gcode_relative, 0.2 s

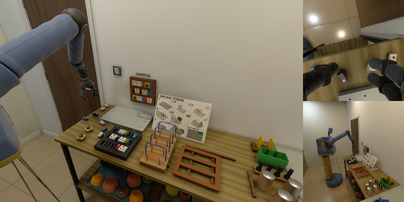R 724 271 154, 7 0 -100, 100 2 7, 52, tips 0 -38 177, 15 36 178, -15 37 178. Base. Camera 167 -915 738, 69 57 -45, 65 -76 2

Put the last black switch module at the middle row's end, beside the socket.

G91 G1 X-3.2 Y-9.2 Z18.1 A0.1 B0.3 C-2.3 S66.6
M100 (thumb) 0.0 -8.0 0.1
M100 (index) 0.0 9.4 1.1
M100 (middle) 0.0 8.1 -0.1
M100 (base) 0.0 -0.4 0.0
